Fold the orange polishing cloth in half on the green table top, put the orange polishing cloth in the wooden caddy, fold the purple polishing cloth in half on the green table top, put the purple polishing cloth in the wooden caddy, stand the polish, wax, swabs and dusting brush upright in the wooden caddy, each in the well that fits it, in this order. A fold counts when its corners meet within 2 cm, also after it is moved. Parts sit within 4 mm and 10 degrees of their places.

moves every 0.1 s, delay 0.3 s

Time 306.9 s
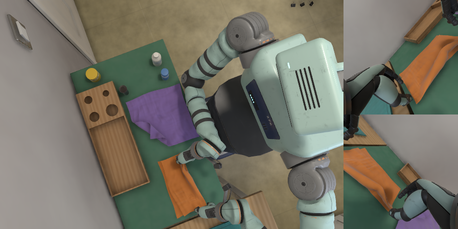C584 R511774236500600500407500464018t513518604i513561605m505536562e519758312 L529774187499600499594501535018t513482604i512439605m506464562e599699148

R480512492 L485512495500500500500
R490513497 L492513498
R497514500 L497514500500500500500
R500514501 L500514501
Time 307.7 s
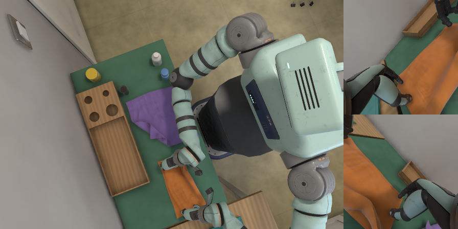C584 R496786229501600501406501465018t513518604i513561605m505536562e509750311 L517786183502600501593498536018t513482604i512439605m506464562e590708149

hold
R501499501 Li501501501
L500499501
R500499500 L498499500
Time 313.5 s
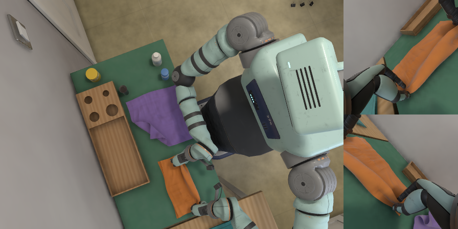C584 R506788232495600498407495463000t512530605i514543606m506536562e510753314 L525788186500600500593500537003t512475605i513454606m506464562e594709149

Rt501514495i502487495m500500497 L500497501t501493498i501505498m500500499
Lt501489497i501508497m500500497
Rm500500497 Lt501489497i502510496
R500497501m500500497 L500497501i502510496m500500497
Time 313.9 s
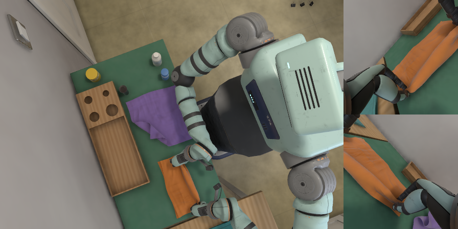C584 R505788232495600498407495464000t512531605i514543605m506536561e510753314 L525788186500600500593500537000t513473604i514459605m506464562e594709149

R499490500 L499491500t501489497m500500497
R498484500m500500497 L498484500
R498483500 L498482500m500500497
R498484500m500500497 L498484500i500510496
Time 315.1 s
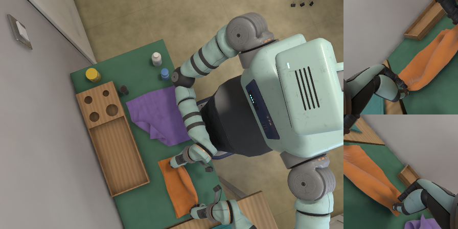C584 R504781231495600498407495464000t512531605i514542605m506538553e510752312 L523781185500600500593500537000t513470604i516459605m506463553e595704148

R502508502500500499500e497498502
R504517503500500498500e497499503
R503517503501500498500
R502513502
R502507501500500499500t501509497i501493497m500500502
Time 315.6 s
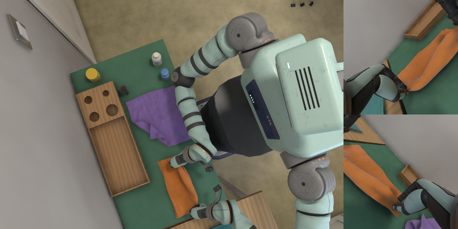C584 R504782231496600498407495463000t512531605i514542605m506538552e510752313 L524781185500600500593500537000t512471604i514459605m506462553e595704148

R503501502t500506498i500499499m500500505
R504499502t500497499i499509500m500499509
R503499502t500504500i499506501
R503499502t500498500i499508499
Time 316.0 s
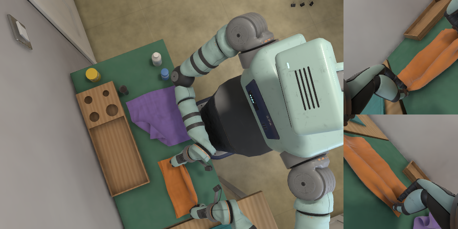C584 R505789232498600499407498464000t512530605i514542605m506538553e510752314 L523781185500600500593500537000t512471604i514459605m506462553e595704148

R503499502t500499500
R504499502t500491499i499511498
R503498503t500495500i499504500
R503498503t501493500i500506501
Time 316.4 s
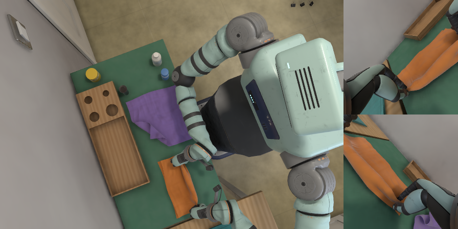C584 R506789232498600499407498463000t512531605i513548605m506537561e511753314 L524781185500600500593500537000t512471604i514459605m506462553e595704148

R503499502t500490500i500508501
Rt500487500i500511500
R501497501i500509500
R501490502
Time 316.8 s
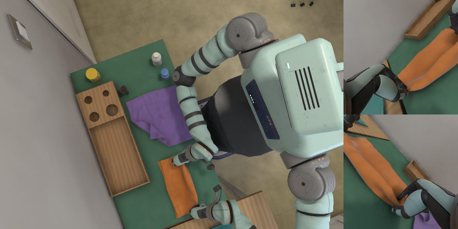C584 R507789233498600499407498463008t513525604i513555605m506537562e511754314 L523781185500600500593500537000t512471604i514459605m506462553e595704148

R502483502t500504500i500497500
R506477503t500507500i500497500e503501497
R510475505500500499500t501510499i501493499m500500499
R511480505t500502500i500497500m500500501
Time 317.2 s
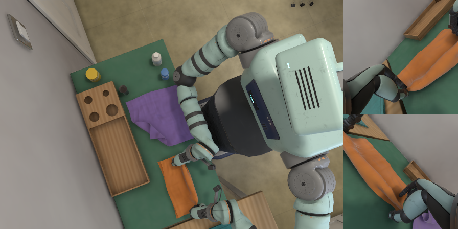C584 R508787233498600499407498463026t512513604i513566605m506537562e512754314 L523781185500600500593500537000t512471604i514459605m506462553e595704148

R509487504t500502500i500497500
R505493503501500500500t500497501i500501501
Rt500498500i500500501 L500498501
hold
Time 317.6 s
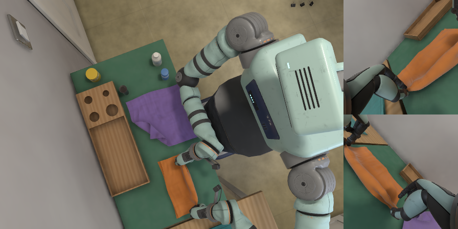C584 R511778234499600499407499463015t513521604i513560605m506537561e515756313 L524781185500600500593500537000t512471604i514459605m506462553e595704148

hold
R501499501
hold
R498502500499500502500
R491508498497500505500
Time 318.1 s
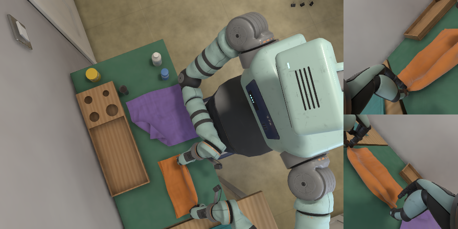C584 R512777235499600500407499463018t513518604i513561606m506537563e517757312 L523781185500600500593500537000t512471604i514459605m506462553e594704148

R488514497497500506500
R491518498498500505500e486491504
R496519499
R498518500499500501500
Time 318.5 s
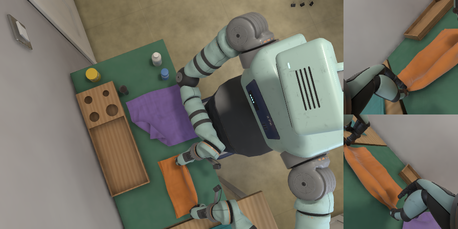C584 R510780234495600498407494464018t513518604i513560606m506537563e515756313 L524781185500600500593500537000t512471604i514459605m506462553e594704148

R500512501
R501504501
hold
hold
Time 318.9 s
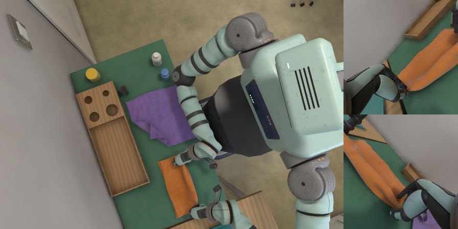C584 R507788233491599496407490464018t513518604i513560606m506537563e511753314 L523781185500600500593500537000t512471604i514459605m506462553e595704148

hold
R499500501t501503501i500493500
R498500500
R498500500t500504500i500492499
R497501500t500507500i500492500
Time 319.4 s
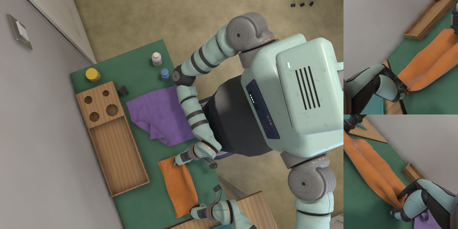C584 R508788233491600496407490464017t512519604i513560606m506537563e511753315 L523781185500600500593500537000t512471604i514459605m506462553e594704148

R496501500
R496501500i501494500
R496501500t501510499i501492499
R496501500t501511499
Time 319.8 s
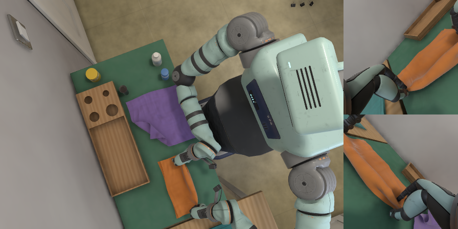C584 R507788232491600496407491464014t512517605i513551606m506537563e510753314 L524781185500600500593500537000t512471604i514459605m506462553e594704148

R497501500
R497501500500500501500t501510499i501495498
R497501500t501510499
R497501500t500510499
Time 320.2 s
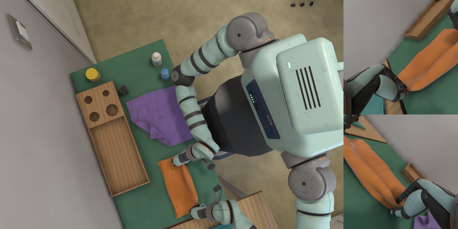C584 R506788232492600496407491464005t512522606i514543605m506537563e510752314 L523781185500600500593500537000t512471604i514459605m506462553e594704148

Rt500510499
R498501501t501511499i500500501
R498499501t501509499
R499498501t501506498
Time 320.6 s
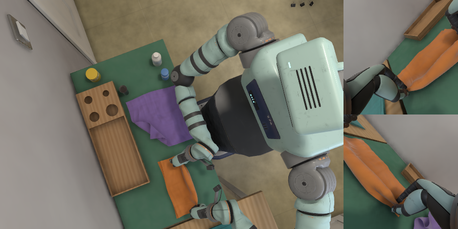C584 R505788231491600496407490463000t512526606i515540604m506537563e509752314 L524781185500600500593500537000t512471604i514459605m506462553e594704148

Ri500497499
R500497501500500500500
R499490501501500497500
R498483500502500495500e496495496
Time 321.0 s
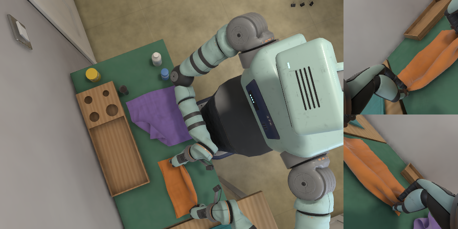C584 R504788231491600496407490464000t512530606i514542605m506537563e509752314 L523781185500600500593500537000t512471604i514459605m506462553e594704148

R497482500502500494500
R497484500502500495500
R499490500501500497500t501506498i500498499
Rt501511497i501494498m500500498
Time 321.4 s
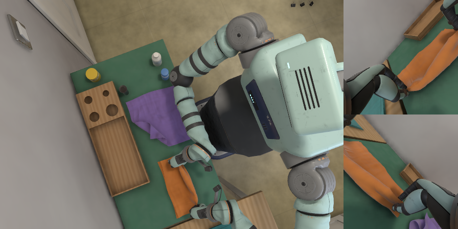C584 R503784231496600498407496463000t512529605i514542605m506537563e509751313 L523781185500600500593500537000t512471604i514459605m506462553e594704148

Rt502516495i502489496m500500497
R500498502
Rt502516495i502488495m500500497
Ri502487495m500500497
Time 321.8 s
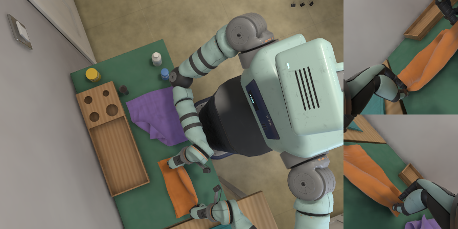C584 R503781231500600500407500463000t512530605i514542605m506537562e508750312 L523781185500600500593500537000t512471604i514459605m506462553e595704148

hold
Rt502516494m500500497
Rt502518494i503486494
R502502501m500500497
R503510502501500499500
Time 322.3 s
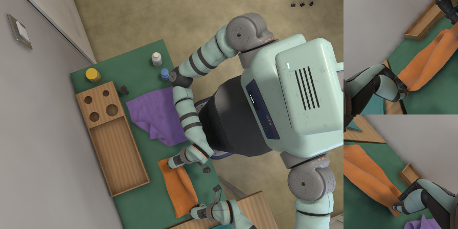C584 R503781231500600500407500463000t512530605i514541605m506537557e508750312 L523781185500600500593500537000t512471604i514459605m506462553e595704148

R504516503501500498500m500500498
R503516502m500501498
R502512501t502516495i503487495m500501499
R500505501t501509497i501494498m500500503
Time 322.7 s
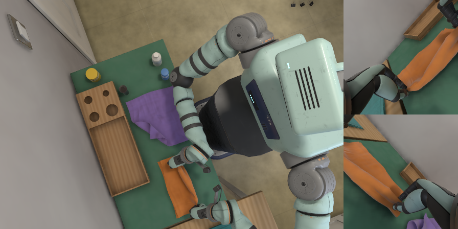C584 R504784231501600501407501463000t512531605i514542605m506537554e509751312 L523781185500600500593500537000t512471604i514459605m506462553e595704148

R499500501t501504498i500501499m500500506
Rt501495499i499511500m499499508
R499499500t501501499i499505500m499499506
R498499500t501495499i499510498m500500504
